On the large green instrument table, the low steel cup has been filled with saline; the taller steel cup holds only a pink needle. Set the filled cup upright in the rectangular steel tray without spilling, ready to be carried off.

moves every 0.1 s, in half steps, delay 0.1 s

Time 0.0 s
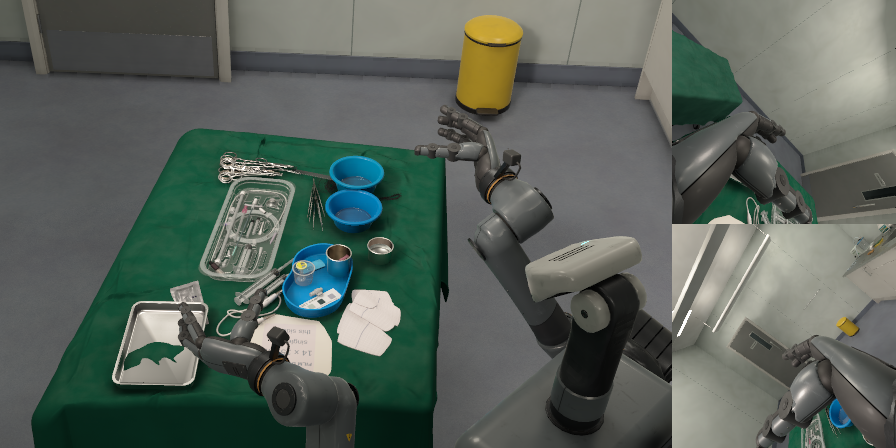C538 R547701572410494543544499590096t517487622i529606624m506607625r482607621e618784510 L461733497490496599596473509096t517513622i529394624m506393625r482393621e505793392

hold
R500504500 L500504500
R500516500e500516500 L500516500e500516500
R500530500e499532502 L500530500e499532502
R500542500e501542498 L500542500e501542498
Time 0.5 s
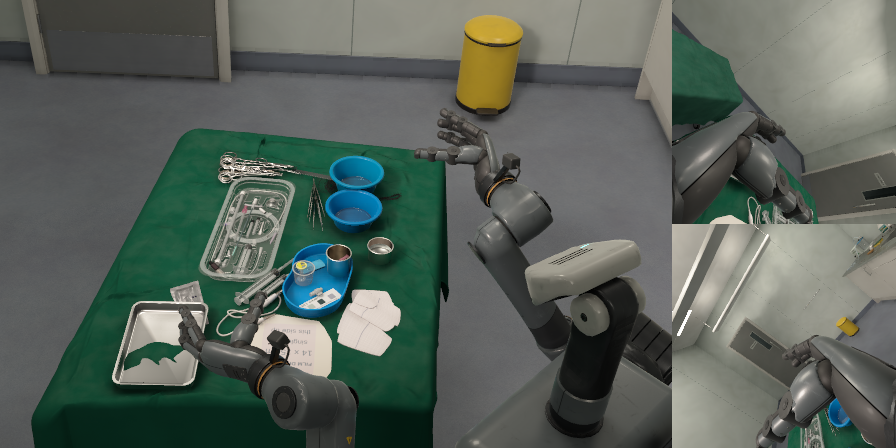C538 R547705572410494543544499590096t517487622i529606624m506607625r482607621e618787509 L461737497490496599596473509096t517513622i529394624m506393625r482393621e505796392

R500552500e504546490 L500552500e507544493
R500548500e501546494 L500548500e505544496
R501542498e501542498 L501542498e501542498
R500538500e499540502 L500538500e499540502
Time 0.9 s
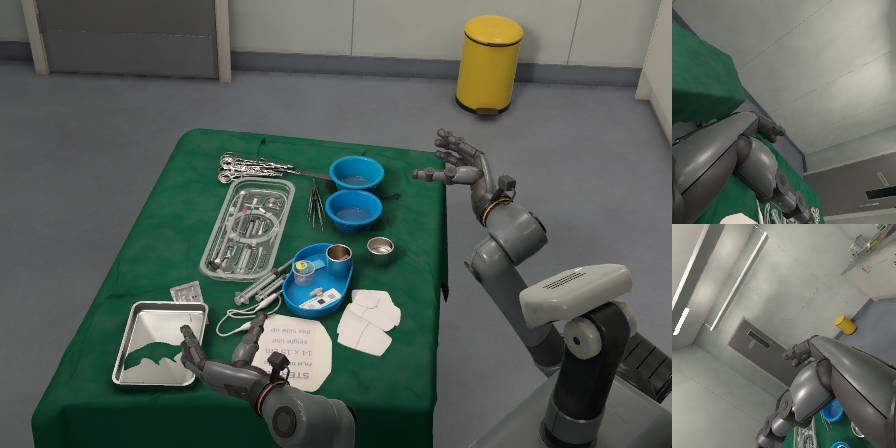C538 R547714572410494543544499590096t517487622i529606624m506607625r482607621e619795508 L461746497490496599596473509096t517513622i529394624m506393625r482393621e506803391

R500540500e500540500 L500540500e500540500
R500540500e500540500 L500540500e500540500
R500538500e499540502 L500540500e500540500
R500538500e499540502 L500538500e499540502
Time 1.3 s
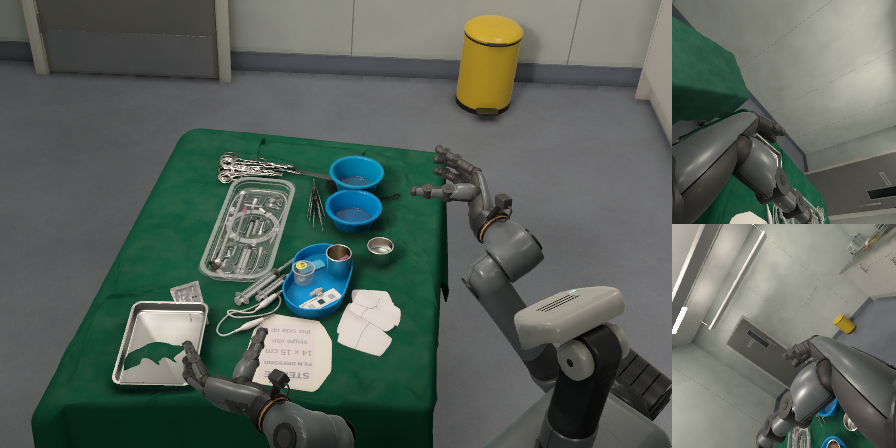C538 R547724572410494543544499590096t517487622i529606624m506607625r482607621e619806508 L461756497490496599596473509096t517513622i529394624m506393625r482393621e506814391

R500532500e498536508 L500530500e494538506
R500518500e494524513 L500518500e490528508
hold
hold
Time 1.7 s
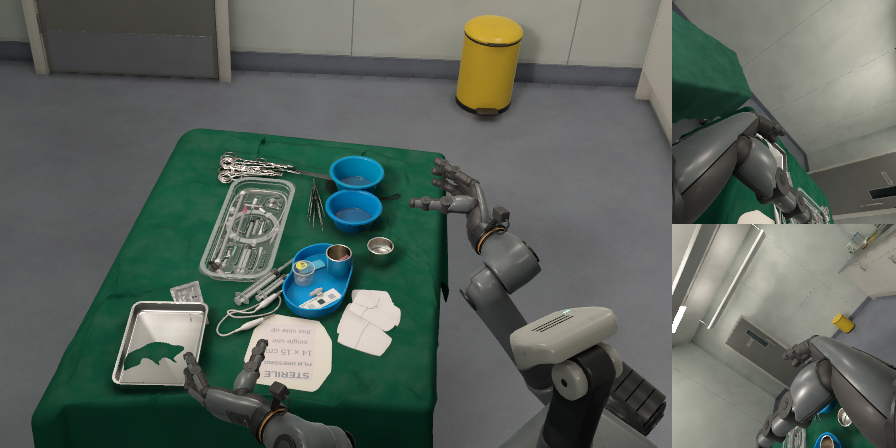C538 R547729572410494543544499590096t517487622i529606624m506607625r482607621e618811509 L461761497490496599596473509096t517513622i529394624m506393625r482393621e505820392

hold
hold
hold
R498510508500498493500t500505501i499495501m500495500r500495500 L491500485
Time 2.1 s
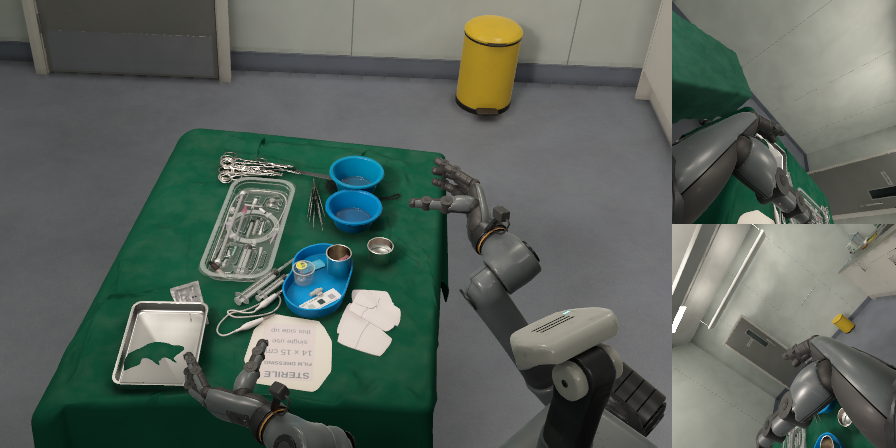C538 R547729572410494543544499590096t517487622i529606624m506607625r482607621e618811510 L461760497490496599596473509096t517513622i529394624m506393625r482393621e505820392

R496518518498498485500t500511502i499489501m500489500r501489500 L480500467
R493528531496496476500t500509501i499493501m500489500r501489500 L470502449
R489538540493494470500t500506500i500495500m500495500r500496500 L460502435e503494438
R489544545493494465500t500503500r500498500 L457502429e502490431
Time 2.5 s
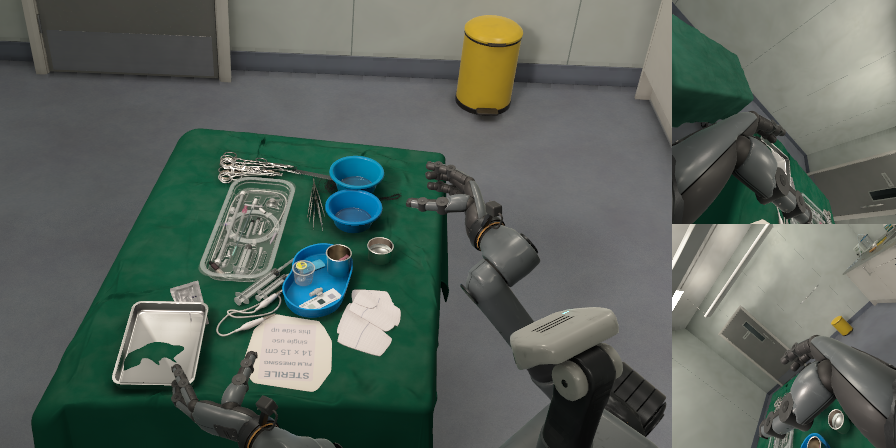C538 R545735578409511540540495591082t517498624i528596625m506596625r483596621e622808513 L455760487490496599596473508096t517513622i529394623m506393625r482393621e506820383

R488544542493494465500t500512501i499492500m500497500 L459500430500498500500e481472409
R490538536493496470500t499500500i500499500m500499500 L467500447e435430376
R492532528495496474500t500497500m500499500 L479500466e418400374
R490532527497496475500i500503500 L485502479e438404406
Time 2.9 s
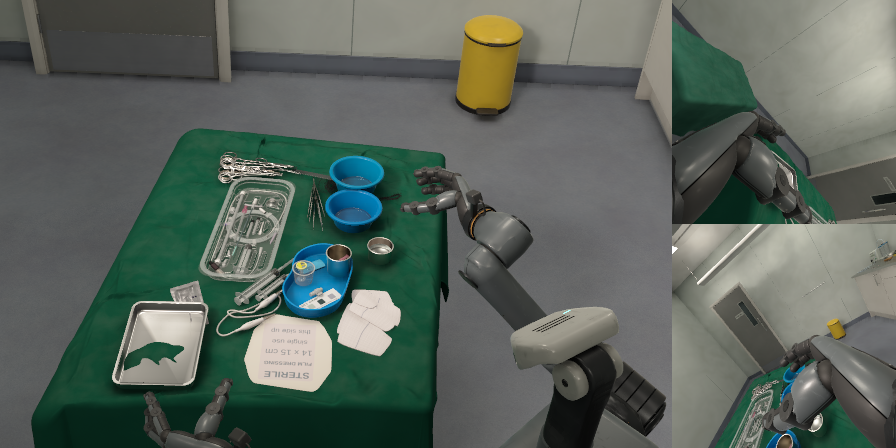C538 R542745586413534536535490593076t517501624i528593625m506594625r483595621e626802519 L449760475490496599596473509096t517513622i529394623m506393625r482393621e495806359

R492536533494496471500 L495500490e470444453
R491542537492494467500 Le492482486
R489548538493494465500
R487552537494494464500
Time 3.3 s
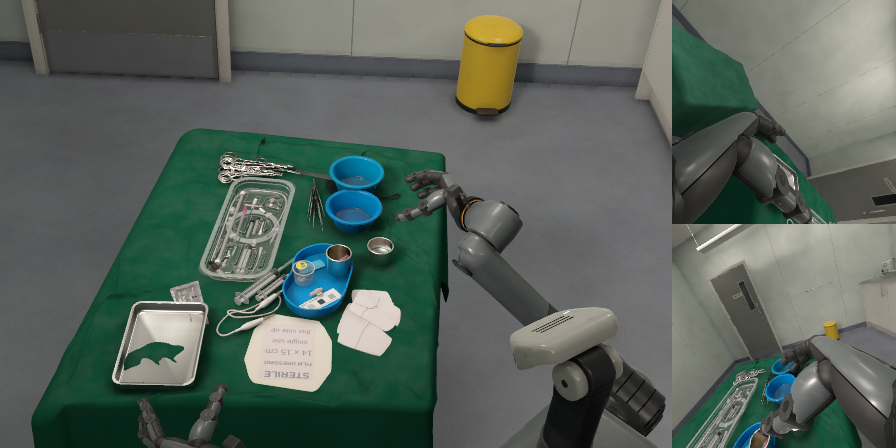C538 R541754594422555531528487595079t517499624i528594625m506594625r483595621e628796524 L448760474490496599596473508096t517513622i529394623m506393625r482393621e491799353

R487554537494494464500
R486558538494494464500
R487560537493494465500e493468524
R487560532493494465500e491470523
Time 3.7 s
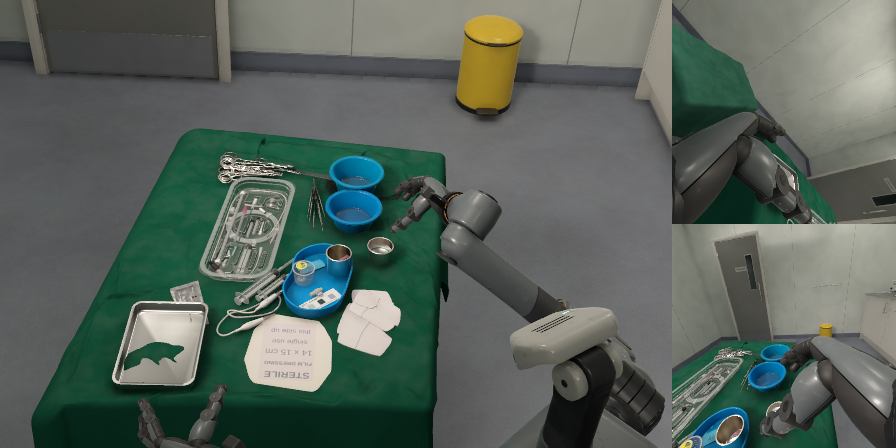C538 R538768602439576524520485597079t517499624i528594625m506594625r483595621e627789529 L448760474490496599596473509096t517513622i529394623m506393625r482393621e491799353

R488558528493494465500e486474519
R490554524494496468500
R491542518497496475500
R493530512497496482500
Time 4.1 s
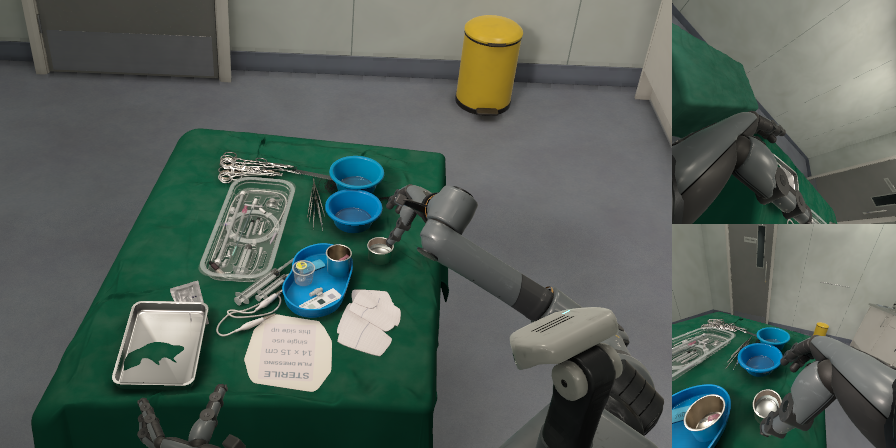C538 R537779607457588519513485598079t517499624i528594625m506594625r483595621e624785532 L448760474490496599596473509096t517513622i529394623m506393625r482393621e491799353

R497514505 L500500500
hold
hold
R500500500
R500504500
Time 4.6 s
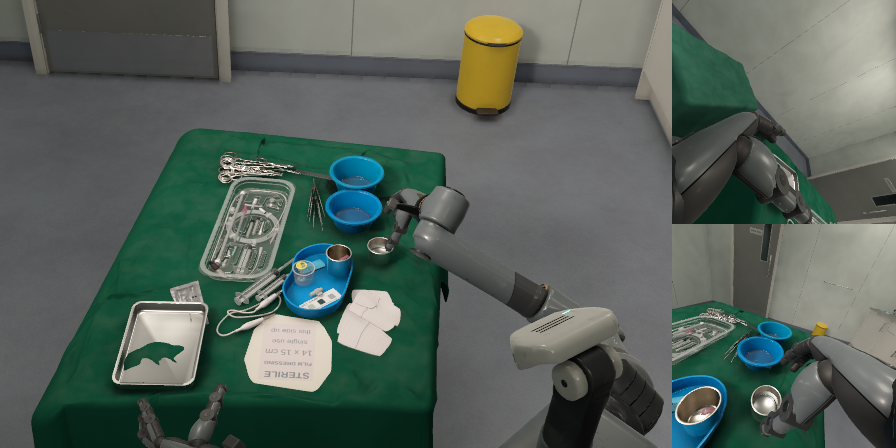C538 R536782608462591518511486598079t517499624i528594625m506594625r483595621e622784533 L448760474490496599596473509096t517513622i529394623m506393625r482393621e491799353

R498514503
R495528504
R490546508
R487554510
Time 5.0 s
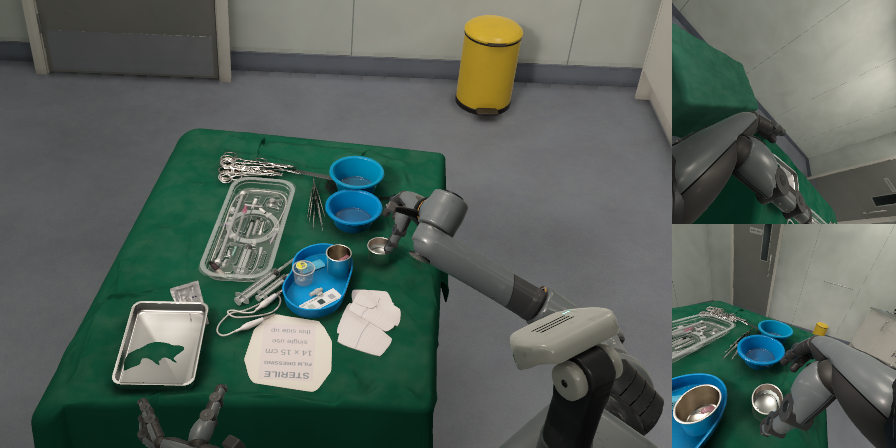C538 R535786608461591518511486598079t517499624i528594625m506594625r483595621e622786532 L448760474490496599596473509096t517513622i529394623m506393625r482393621e491799353

R485552509
R487546506
R490534505501502498500
R493522503
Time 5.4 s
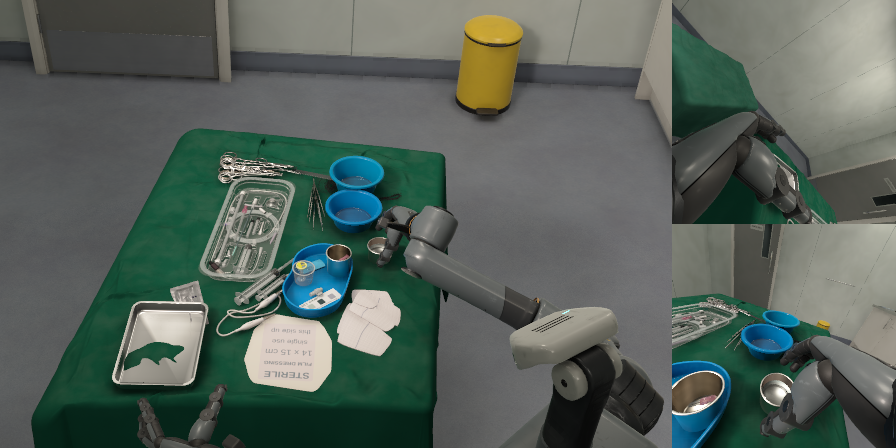C538 R533796610461591518511486598079t517499624i528594625m506594625r483595621e620789531 L448760474490496599596473509096t517513622i529394623m506393625r482393621e491799353

R496510502500500500500
hold
hold
hold
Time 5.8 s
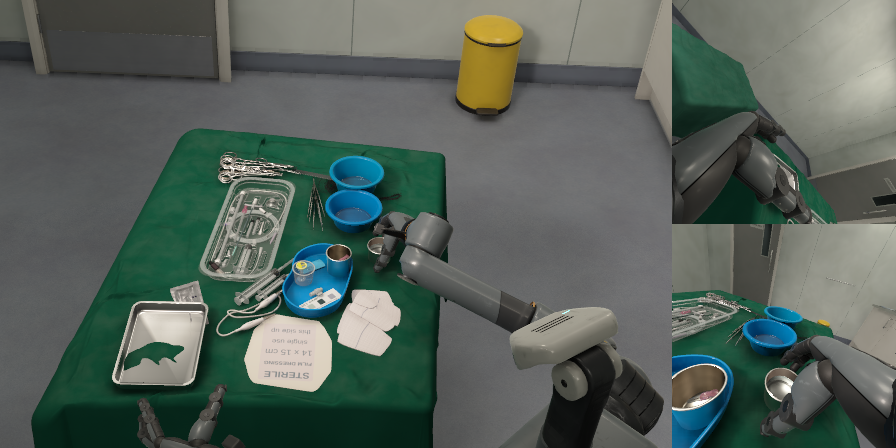C538 R532799611462591518512486598079t517499624i528594625m506594625r483595621e619790530 L448760474490496599596473509096t517513622i529394623m506393625r482393621e491799353

Rt500504500i500495500m500494500r500495500
Rt500510500i499490500m500489500r501489500
Rt500511500i499489500m500488500r501488500
Rt500510500i499489500m500488500r501488500
Rt500510500i499489500m500488500r501488500
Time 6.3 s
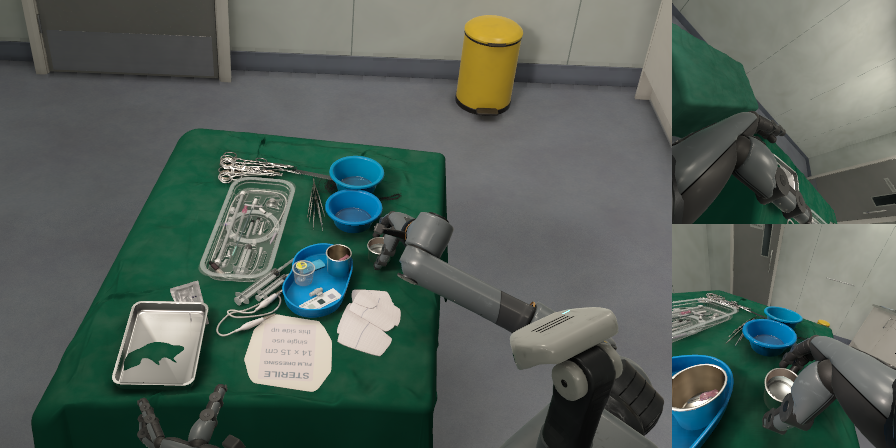C538 R532799611462591518512485598058t517508624i527583625m506583625r484583621e619790530 L448760474490496599596473509096t517513622i529394623m506393625r482393621e491799353

Rt500509500i499488500m500488500r501488500
Rt500509500i499492500m500495500r501493500
Rt500501499i500499499m500500499r500496500
Rt500506499i500498499m500500499
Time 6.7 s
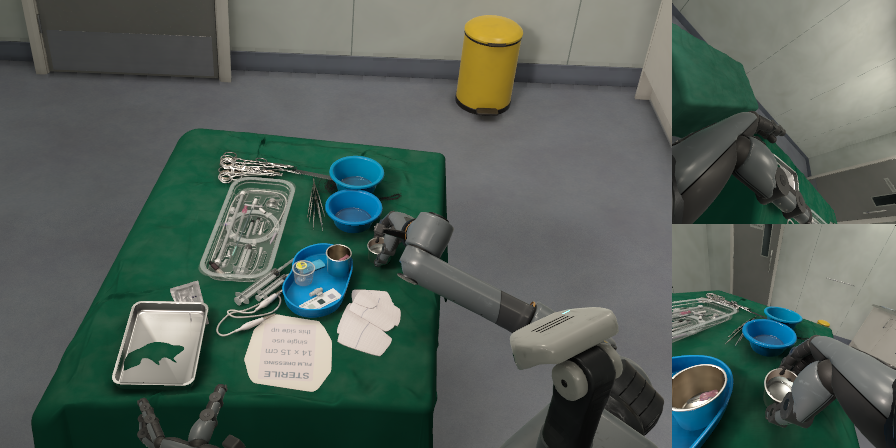C538 R532799611462591518512485598044t517513624i526574625m506574625r485571621e619790530 L448760474490496599596473509096t517513622i529394623m506393625r482393621e491799353

Rt501511499i500495499m500498499
R500494500t501511499m500497499
R500482500t501513499i499492499m500494499r500498500e503488507
R498464499t501512498i499491498m500493499r500497500
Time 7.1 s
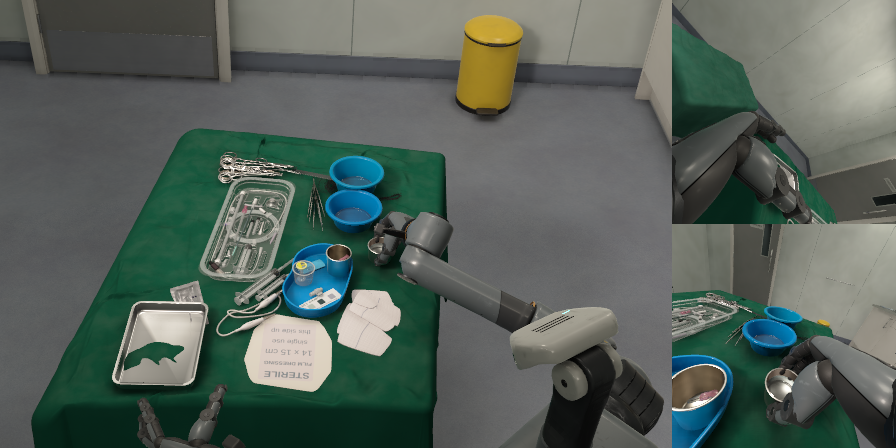C538 R532798611462591518512486598043t517515624i526575625m506575624r485570621e619789531 L448760474490496599596473509096t517513622i529394623m506393625r482393621e491799353

R498448496
R494442494t501513498i499491499r500498500
R490442494
R488450493
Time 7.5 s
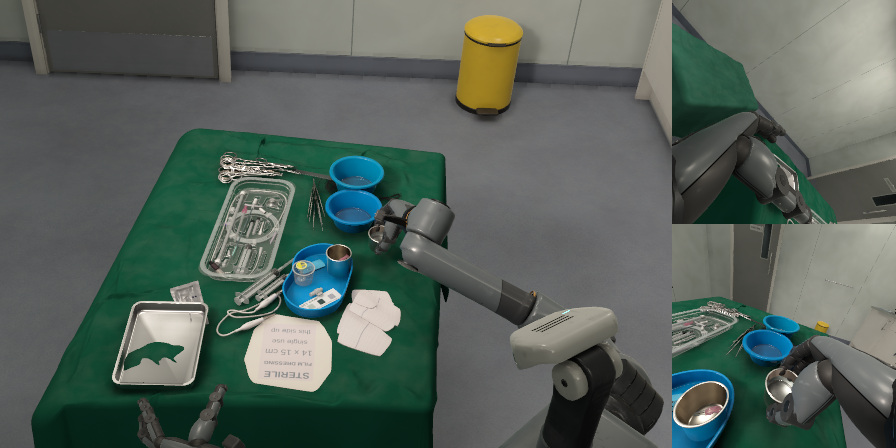C538 R531788610462591518512486598043t517514623i526573625m506573625r486566621e617785534 L448760474490496599596473509096t517513622i529394623m506393625r482393621e491799353

R488464493
R491480495
hold
hold
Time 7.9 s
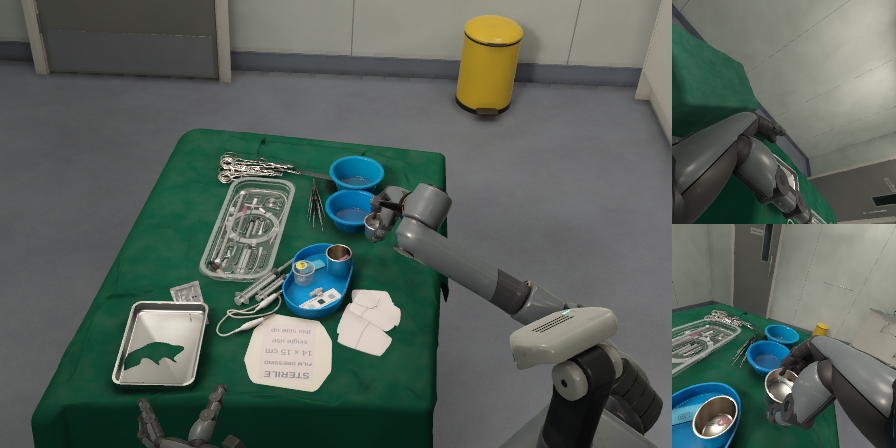C538 R529781609462591518512485598043t516514623i526573625m506573625r486566621e615783535 L448760474490496599596473509096t517513622i529394623m506393625r482393621e491799353

hold
hold
hold
hold
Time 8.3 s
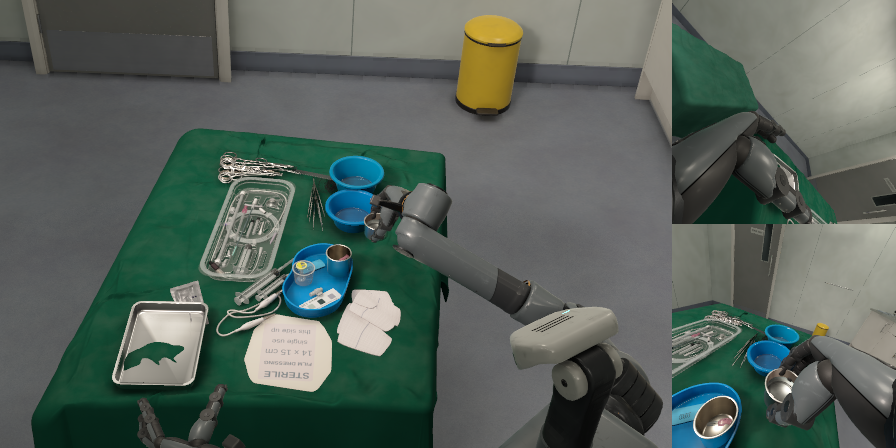C538 R529781609462591518512485598043t516514623i526573625m506573625r486566621e615783535 L448760474490496599596473509096t517513622i529394623m506393625r482393621e491799353

hold
hold
hold
hold
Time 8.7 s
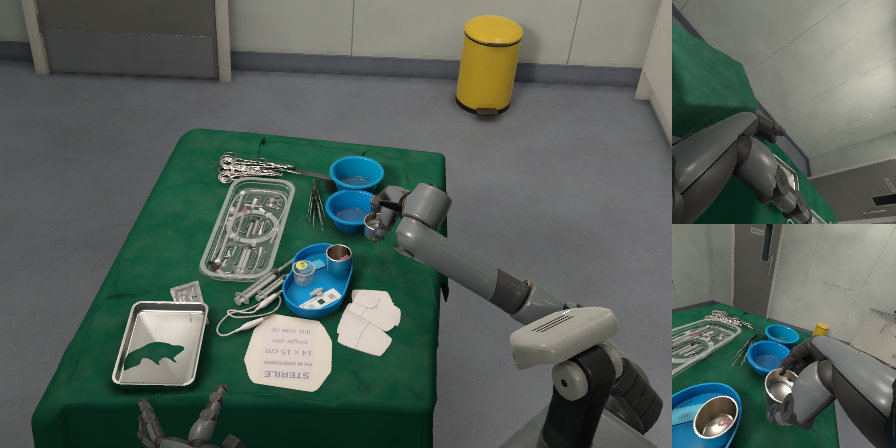C538 R529781609462591518512485598043t516514623i526573625m506573625r486566621e615783535 L448760474490496599596473509096t517513622i529394623m506393625r482393621e491799353

R489494491500498500500
R474488482500496500500
R457482471500492500500
R442480460500490500500
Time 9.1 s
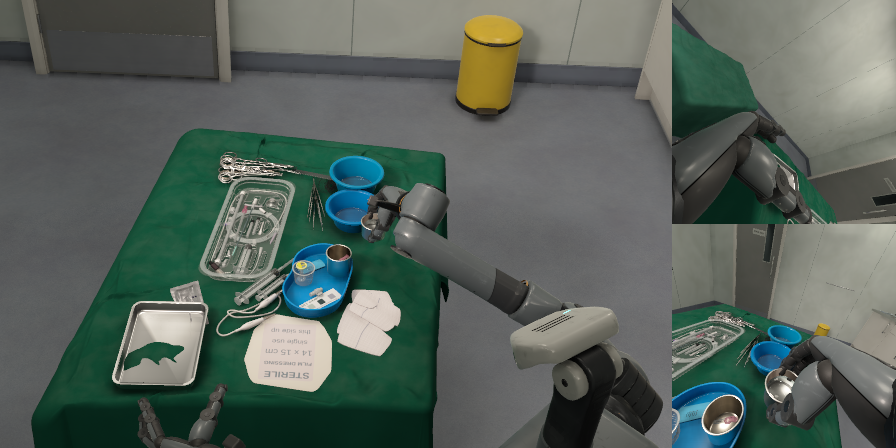C538 R525780606462591517510485598043t516514623i526573625m506573625r486566621e611782535 L448760474490496599596473509096t517513622i529394623m506393625r482393621e491799353

R428480449500490500500e457490504
R417482440500490500500e449488504
R412484437500488500500e444490499
R410488436500482500500e444492496
